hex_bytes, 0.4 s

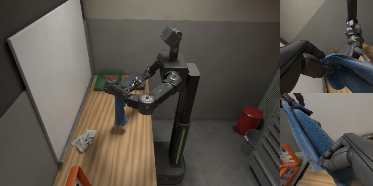R -92 906 1176, 1 31 -95, -100 0 -1, 0, tips 13 33 105, 18 39 104, 3 39 106, -11 39 102, -23 39 92. L -158 783 1136, 0 91 42, -15 42 -90, 2, tips 13 -34 105, 19 -50 107, 0 -48 108, -11 -39 102, -23 -40 92. Base. Camera 1254, 1 59 81, 100 -2 0

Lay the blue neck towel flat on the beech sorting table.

7F68646AE78A65179BFFF8008008008008008008008008008008008008008008007D280B8297C775B5ADFFF800800800800800800800800800800800800800800800800800800
